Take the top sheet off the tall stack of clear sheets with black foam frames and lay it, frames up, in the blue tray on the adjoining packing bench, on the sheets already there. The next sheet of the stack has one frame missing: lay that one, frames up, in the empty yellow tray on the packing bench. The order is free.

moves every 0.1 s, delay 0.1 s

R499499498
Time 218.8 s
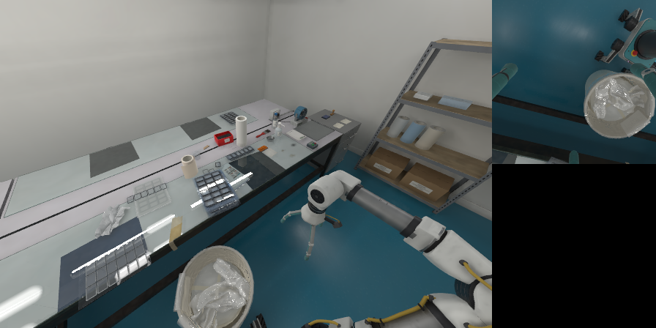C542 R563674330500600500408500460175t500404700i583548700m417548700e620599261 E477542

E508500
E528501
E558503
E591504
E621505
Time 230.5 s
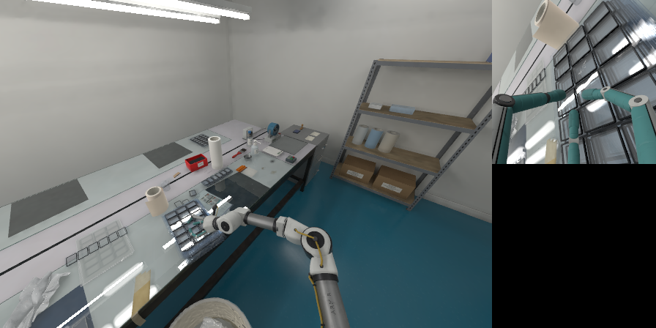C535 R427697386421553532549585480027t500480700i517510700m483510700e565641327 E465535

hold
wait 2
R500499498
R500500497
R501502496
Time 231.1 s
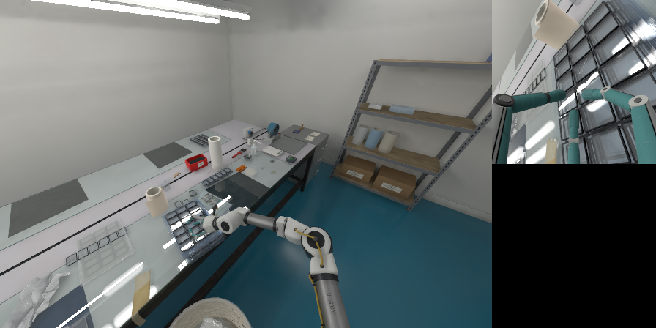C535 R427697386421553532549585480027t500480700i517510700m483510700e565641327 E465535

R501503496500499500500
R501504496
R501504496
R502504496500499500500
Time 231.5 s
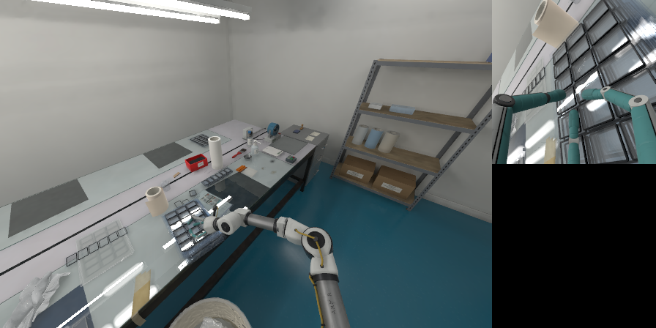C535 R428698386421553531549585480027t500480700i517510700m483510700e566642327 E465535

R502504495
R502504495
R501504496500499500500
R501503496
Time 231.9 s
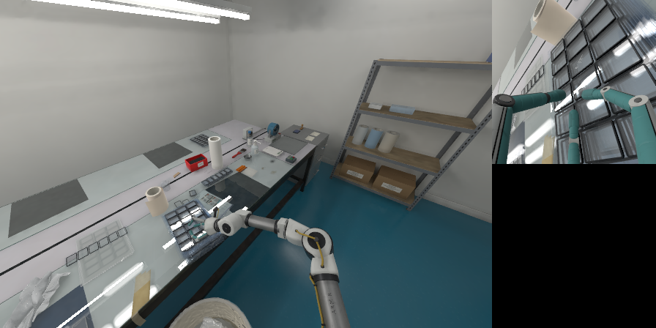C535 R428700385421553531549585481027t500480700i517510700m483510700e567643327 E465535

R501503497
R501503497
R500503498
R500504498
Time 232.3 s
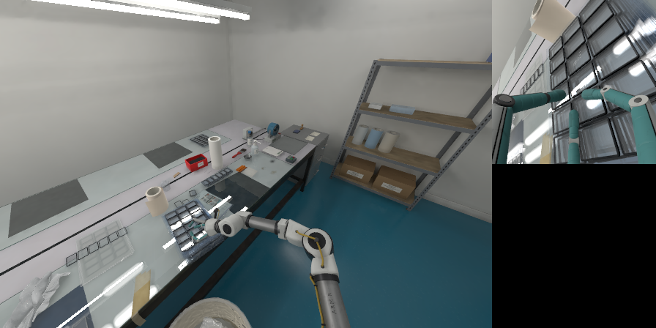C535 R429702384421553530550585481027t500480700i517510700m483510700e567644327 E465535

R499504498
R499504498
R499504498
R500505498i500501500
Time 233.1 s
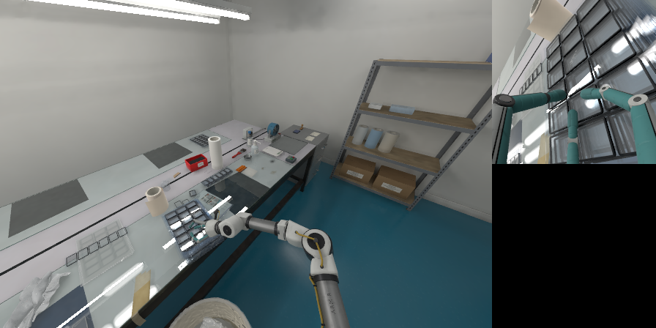C535 R429704384421553530549585481027t500480700i517508699m482509699e567645328 E465535

Rm499502501
Ri500503501
hold
R501500496m499502500
R503500493i501504500
R508500488
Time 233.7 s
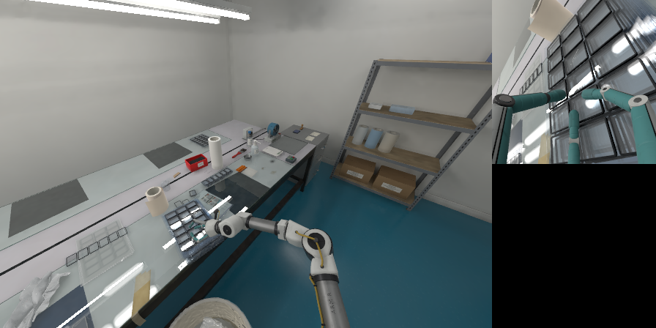C535 R429703384421553530550585481028t500480700i518509700m483510700e567645327 E465535

R512500483
R515500479
R516500478
R514499480
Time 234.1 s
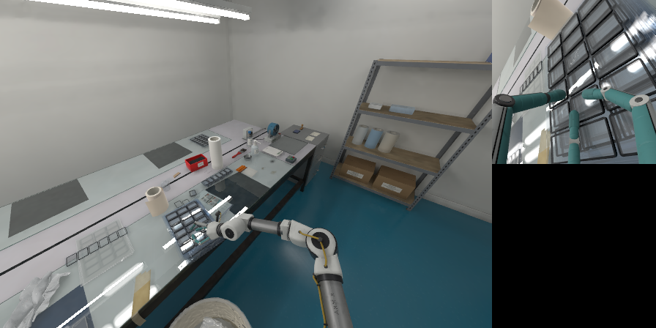C535 R432704380421553530549585481028t500480700i518510699m482510699e571642327 E465535

R511497484
R506492489i500504501
R503487493
Rm500499500
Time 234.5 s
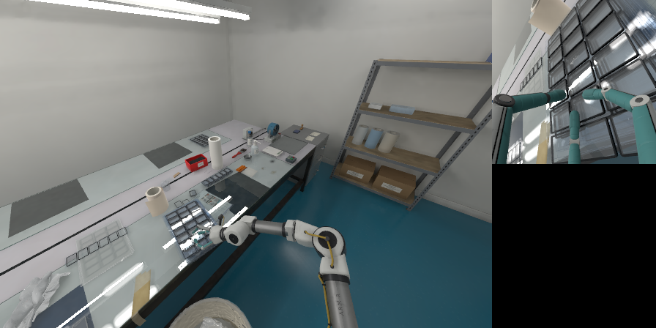C535 R436703375421553530549585481029t500480700i518511699m482512699e574638325 E465535

Ri500499500
R500496498i500497499
hold
hold
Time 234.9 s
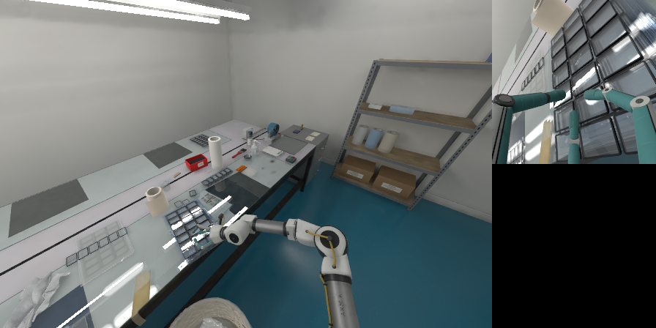C535 R436701375421553530550585481029t500480700i518512700m482511699e575636324 E465535

R504498493500501502500i500499500
R509500488499501504500
R516501481497502507500
R521502475495503509500
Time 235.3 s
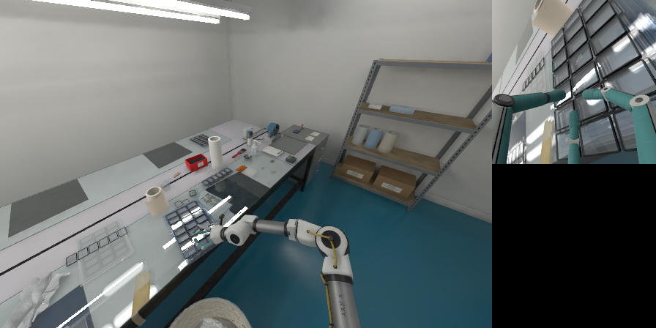C535 R438701374420552530548585480028t500480700i518510699m482511699e577635324 E465535

R527503469493504512500
R531502463493504514500
R532503461493504513500
R530504462494503511500
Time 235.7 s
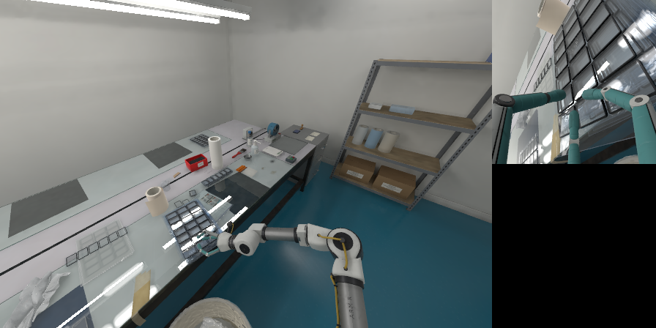C535 R445701366415544530537589473028t500480700i518510699m482511699e587636321 E465535

R526505464496502507500
R522508467
R516511474
R510515482
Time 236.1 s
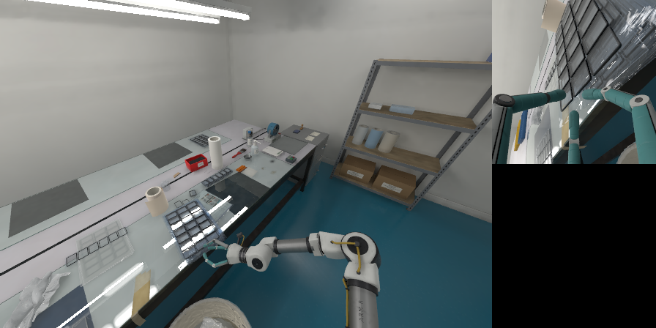C535 R454703355412537531526591467028t500480700i518510699m482511699e596635317 E465535

R503518493e501513504
R497518501
R491512508
R487506512
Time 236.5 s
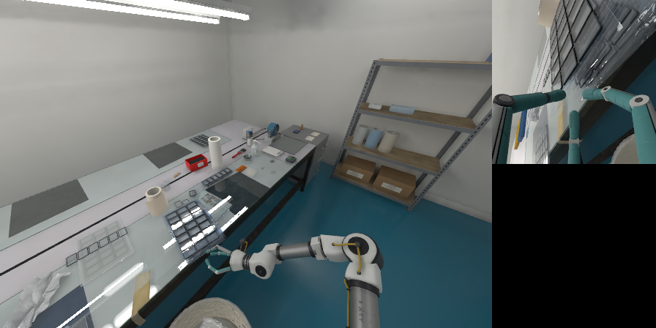C535 R457708352412537531526591467028t500480700i518510699m482511699e597637317 E465535

R486501514
R487498514
R491498509
hold
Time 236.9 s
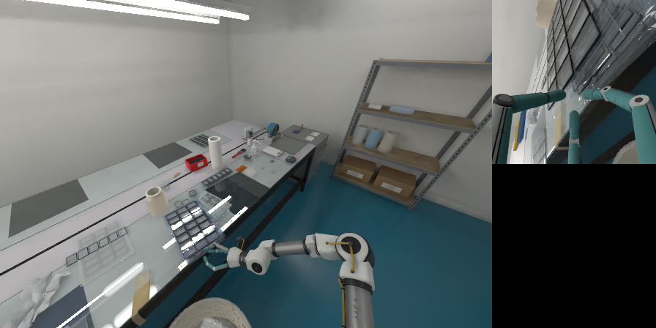C535 R453710357412537531527591467028t500480700i518510699m482511699e593640320 E465535

hold
hold
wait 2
R498498496
hold
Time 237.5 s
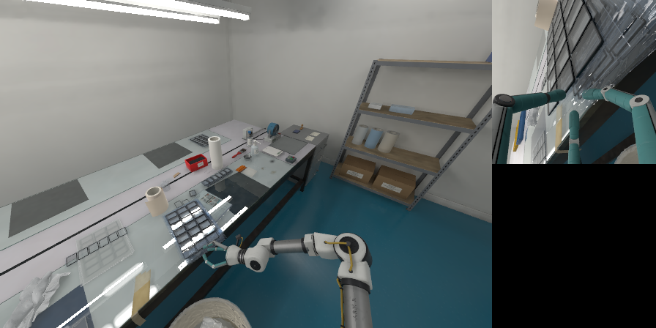C535 R452710358412537531526591467028t500480700i518510699m482511699e593641320 E465535

hold
R499498496
hold
hold
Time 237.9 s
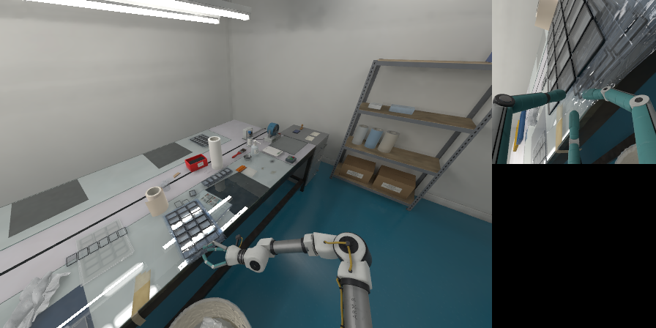C535 R451710358412537531526591467028t500480700i518510699m482511699e592641320 E465535

hold
Rt500503500i498499500m502498500
Rt500505500i496498500m504497500
Rt500505500
Rt500505500i496498500m504498500
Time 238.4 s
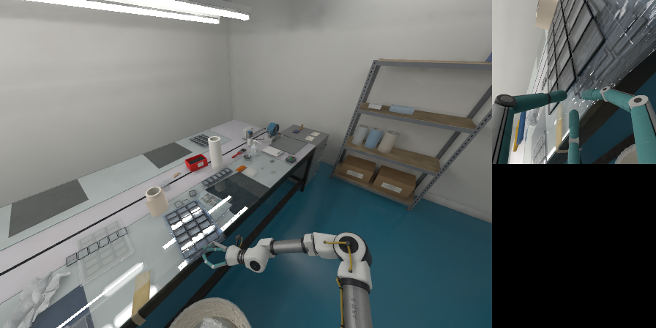C535 R451710358412537531526591467023t500483700i516509699m484509699e592640320 E465535

Rt500505500i496498500m504498500
Rt500505500i496498500m504498500
Rt500505500i496498500m504498500
Rt500501500i496498500m504497500
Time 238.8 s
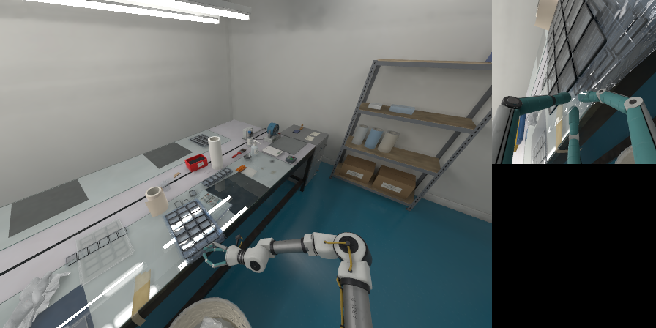C535 R451710358412537531526591467012t500489700i511507699m489507699e592640320 E465535

Ri496498500m504497500
Ri496498500m505496499
Ri496498500m505496499
Ri496497500m505496499
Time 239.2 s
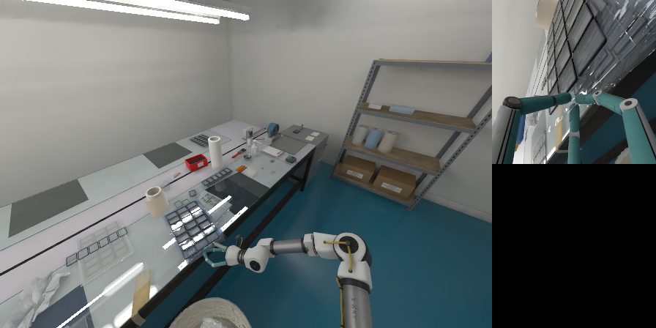C535 R451710358412537531526591467005t500489700i506504699m493505700e592640320 E465535

Rt500502499i500499499m501499499
Rt500507498i494496497m507495497
Rt500512496i487493494m513492494
Rt500515495i484491493m517489492
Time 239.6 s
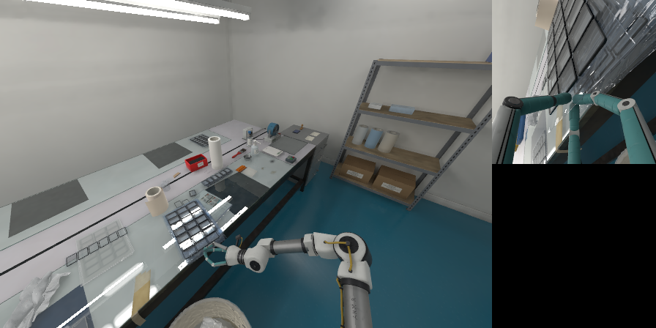C535 R451710358412537531526591467001t500490699i504501699m494504699e592640320 E465535

hold
R499499497t500514495i484492493
Rm516490492
hold
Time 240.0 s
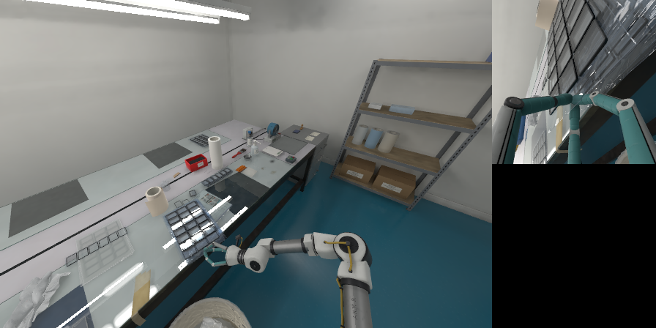C535 R451710358412537531526591467000t500492699i503501698m496504699e592641320 E465535

Rt500513495
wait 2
R499492497
R499485497
R499475498
R498468499
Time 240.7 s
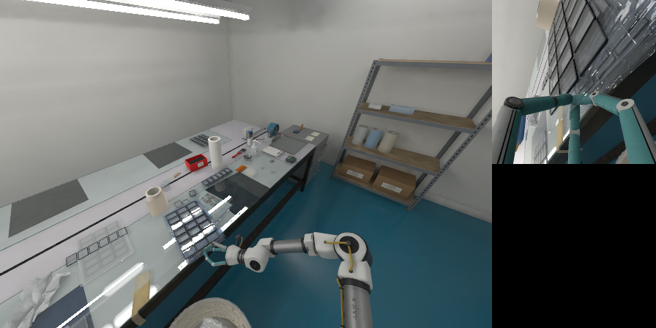C535 R451709358412537531526591467000t500492699i503501699m496504699e593640320 E465535

R495460502
R492454505
R489446509
R488441512
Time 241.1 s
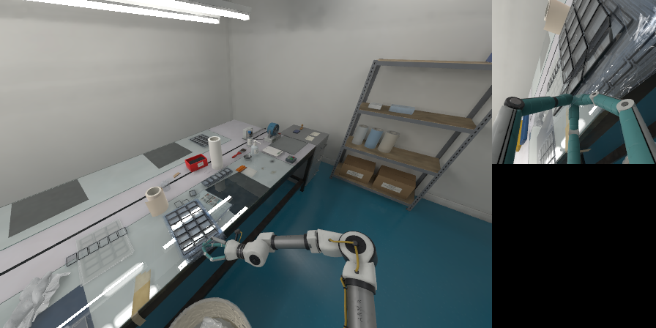C535 R450698359412537531527591467000t500493699i503501698m495502699e594635318 E465535

R487438513
R487436513
R488438511500500501500
R489440510
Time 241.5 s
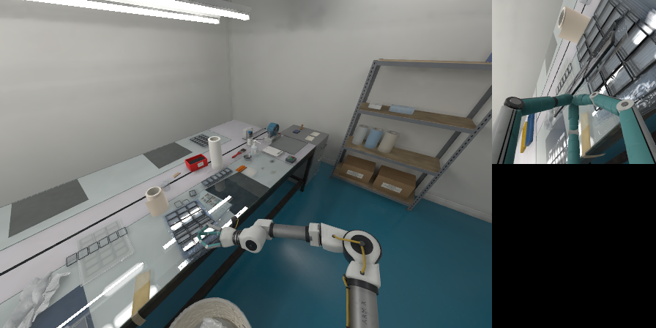C535 R447679364412537531527590467000t500493699i503501698m495502699e594631317 E465535

R491443507
R493446505
R496447502e495491498
R498447500e498491497
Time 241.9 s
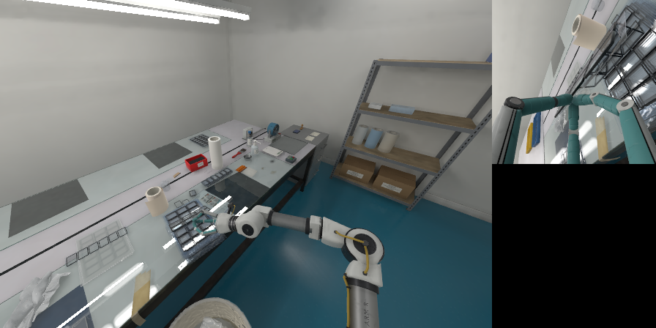C535 R444660367412537531526591467000t500493699i503502698m495502699e592626316 E465535

R503451495e502491495
R507454489
R511461483
R513467481
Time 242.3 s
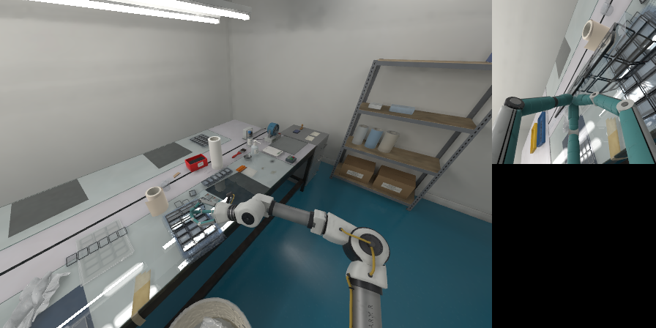C535 R444644367412536531526591467000t500493699i503502698m495502699e592621314 E465535

R512475482
R510481486
R506488490
hold
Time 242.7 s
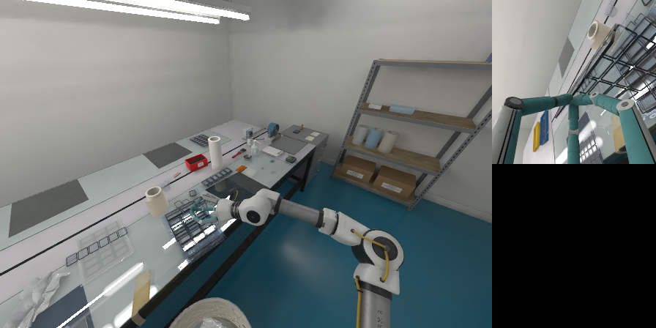C535 R448635362412536531526591467000t500493699i503502698m495502699e596618310 E465535

hold
hold
hold
hold
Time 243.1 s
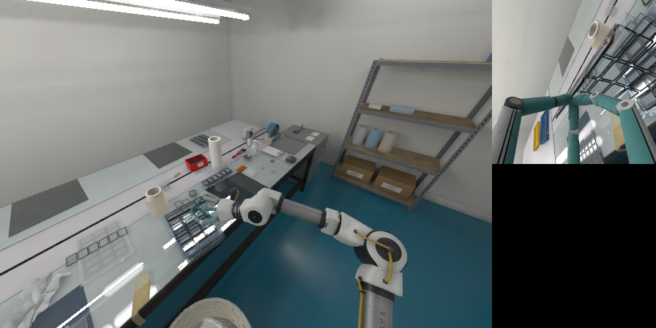C535 R449634361412536531526591467000t500493699i503502698m495502699e597617309 E465535

hold
R500499499
hold
hold
